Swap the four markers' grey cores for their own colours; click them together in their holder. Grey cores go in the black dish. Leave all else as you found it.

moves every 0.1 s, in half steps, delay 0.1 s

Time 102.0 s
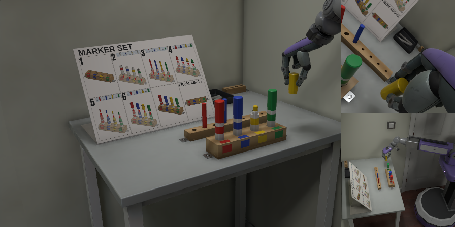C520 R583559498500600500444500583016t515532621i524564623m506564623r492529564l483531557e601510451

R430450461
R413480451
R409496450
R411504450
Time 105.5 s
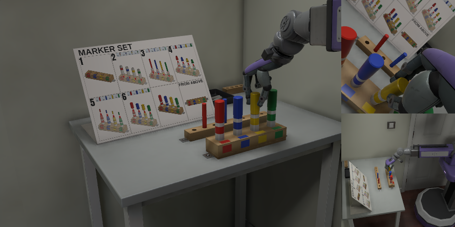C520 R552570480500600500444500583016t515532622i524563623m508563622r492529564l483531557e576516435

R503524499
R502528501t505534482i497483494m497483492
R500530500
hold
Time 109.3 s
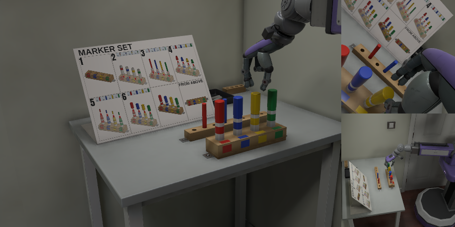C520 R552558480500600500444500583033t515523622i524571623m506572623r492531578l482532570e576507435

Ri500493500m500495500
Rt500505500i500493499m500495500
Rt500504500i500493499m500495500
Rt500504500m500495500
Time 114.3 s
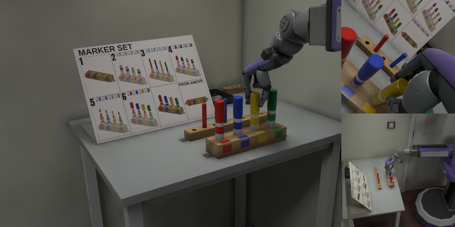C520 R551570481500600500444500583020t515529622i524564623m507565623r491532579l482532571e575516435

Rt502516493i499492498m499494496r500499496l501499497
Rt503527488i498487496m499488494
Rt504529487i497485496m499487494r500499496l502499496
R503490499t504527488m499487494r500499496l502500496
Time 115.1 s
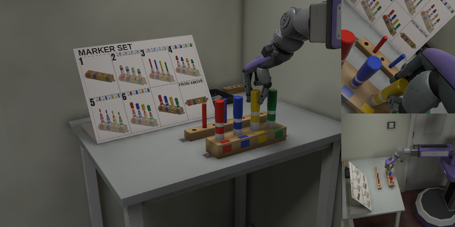C520 R552568481500600500444500583016t515531621i524562623m505563622r492530572l484531563e576515435

Rm500487495r500499496l500500497
hold
R502502501r500499496l500500498
R502510501r500500496l500501498
R501514498
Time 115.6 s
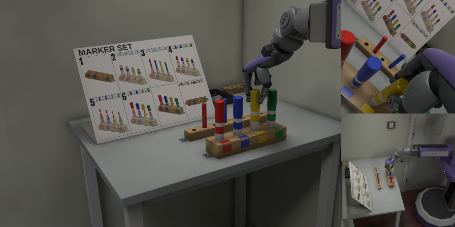C520 R552568481500600500444500583016t515531621i524562623m505563622r492528568l483530558e575515435

R501512498
R501508498t502514495i499492498m500494497r500500499
Rt500500501i500501500m500501500r500500501l500499501
Rt500499500
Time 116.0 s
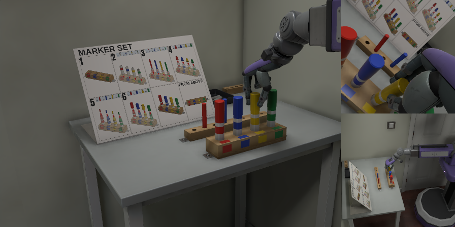C520 R552570481500600500444500583016t515531621i524562623m505563622r492528565l483531556e575517435

hold
Rt500500499i500501500m500501500
hold
Rt500496500i500505500m500505500r500500501l500500501
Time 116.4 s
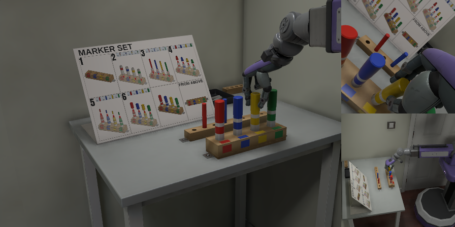C520 R552571481500600500444500583021t514529621i524564623m505565622r492528566l483530557e575517435

Rt501491500i500509500m500510500r500501506l500500506
Rt501493500m501508500r500501506l500500505
Rm501504500r500501505l500501509
Rr499502506l500502507
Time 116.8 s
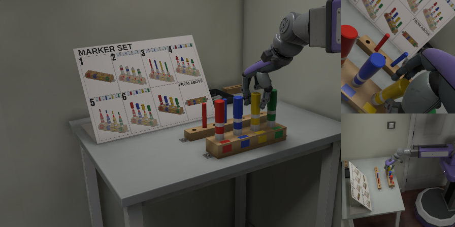C520 R552571481500600500444500583036t515522621i524572623m506573622r492529571l483530562e575517435

Rt500500501r499501503l500501503
R502494501r500501503l500501502
R502486501l500501502
R503474499500506500500
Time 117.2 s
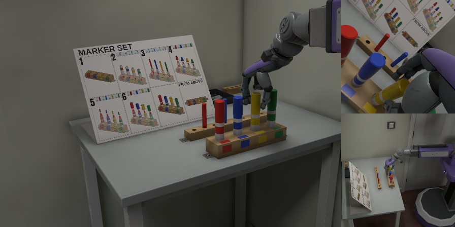C520 R552570481500600500444500583037t515521622i524573623m506574622r491531576l482531567e575517435

R501466498500518500500l500501503
R501462498500528500500l500500502
R501462498500536500500
R501462498502540501500
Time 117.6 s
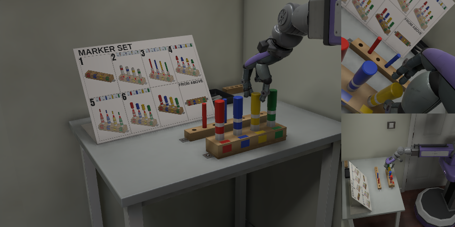C520 R552564481500600500454500589037t515521622i524573623m506574622r492531578l482532570e574512433

R496462498502540501500
R489470494500540500500
R479480489500540500500
R472492485500540500500
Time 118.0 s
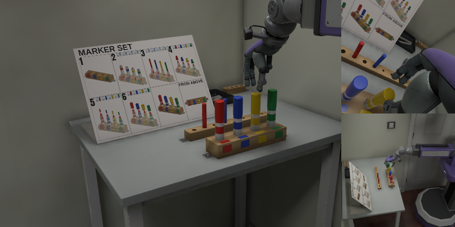C520 R551557480500600500480500598037t515521622i524573623m506574622r492531578l482532570e568506430

R468498483500540500500
R468502483500542500500
R468502483500542500500
R470502484500538500500
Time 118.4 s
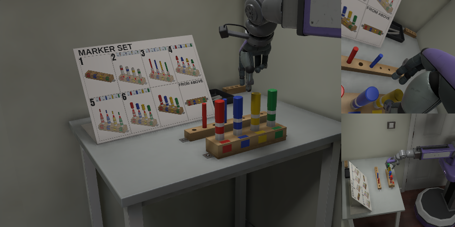C520 R544557477500600500510500600037t515521622i524573623m506574622r492531578l482532570e556506426

R475502487500530500500
R484502492500520500500
R493500496500510500500
hold
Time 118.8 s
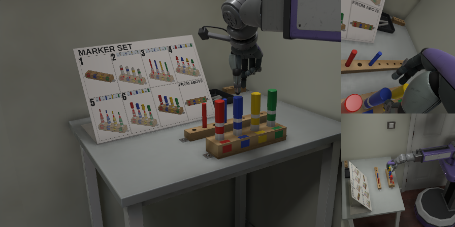C520 R539557474500600501531499595037t515521622i524573623m506574622r492531578l482532570e546506424

hold
R503518499t500502500i499499500
R503540499i499500500
R503562499t500509498i499496500m500496500r500500498l500500499
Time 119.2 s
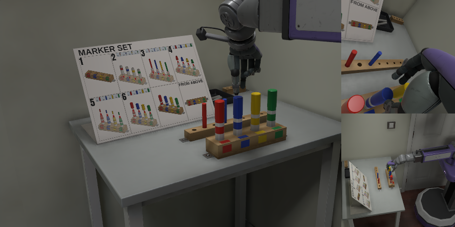C520 R539558474500600501533499595037t515522622i524573623m506574622r492531578l482532570e546507425

R503570499t500501500i500499500m500500501r499500500l500500501
R503566499t500501500m500500501
R503552499t500497501i501500500m500499500
R500532500
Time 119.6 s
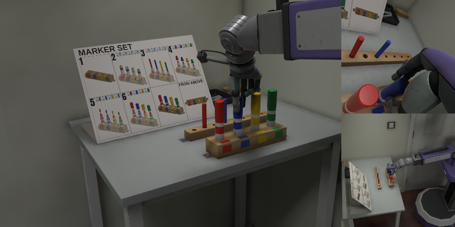C520 R539572474500600501532499595031t515525622i523571623m506573623r491531578l482532570e546518425

R500518500
Rr500500499
R503500499
hold
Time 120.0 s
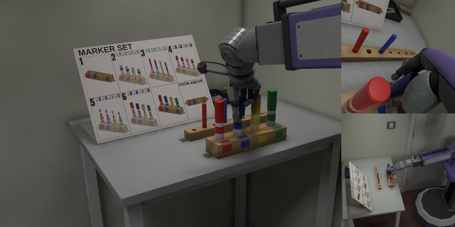C520 R539577474500600501532499595032t515524622i524571623m506571623r491531579l482532571e545523425

hold
Rt500502500i500499500m500499500
Rt500506500i500496500m500495500
Rt500509500i500492500m500492500
Rt500505500i500490499m500490500
Rt500505500i499495500m500495500
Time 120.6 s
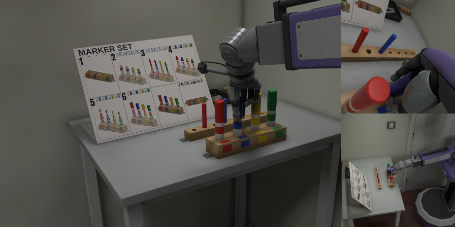C520 R539577474500600501532499595022t515529622i524567623m506566623r491531578l482532571e546523425

Rt500502499i499500500m500500499
Rt501516494i499496499m500495497r500500497l501500498
Rt503528487i498488496m499488494r501499496l502499497
Rt505534482i497481494m499482492r500499496l502499496
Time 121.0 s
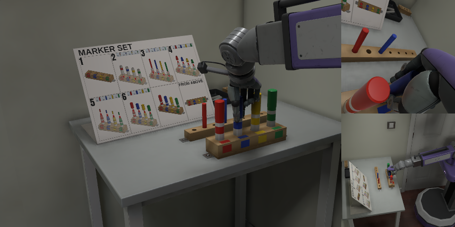C520 R539577474500600501532499595017t515531622i524564623m506564623r491531578l482532570e546523425

R502496496t504532484r500499496l502499496
R501494494503500499500r500499496l502499496
R497494489509500496500r500499496l501500496
R496496486514500494500t504532483r500499496l501499496
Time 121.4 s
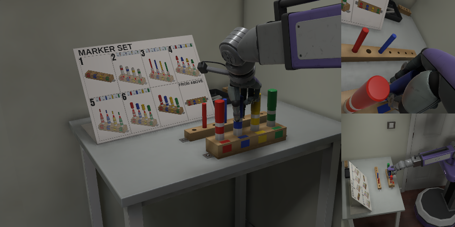C520 R539577474500600501532499595014t515533622i524563623m506563622r492530574l483530565e546522424

R496498482514500496500r500499496l501500497
R498498483510500498500r500499496l501500497
R497498485507500499500t504530484m499482491r500499496
R497496485t503528486i497478493m499479490r500499496l500501498
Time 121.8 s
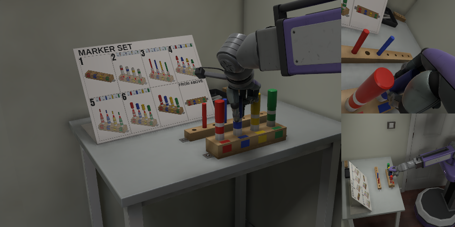C520 R538576472503599510532489594014t516536621i524565623m507565623r492529569l484530560e544524418

R497494485
R496490486t504528485i496479494m497479491r500500497l500501499
R494486486
R494484486
